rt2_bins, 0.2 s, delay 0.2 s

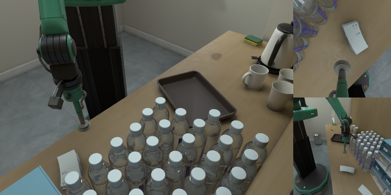R 556 77 144, -1 0 -100, 0 -100 0, 40. Camera 1003 278 652, -75 0 -66, 2 100 -2

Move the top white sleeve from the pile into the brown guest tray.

0 144 111 105 128 128 128 0
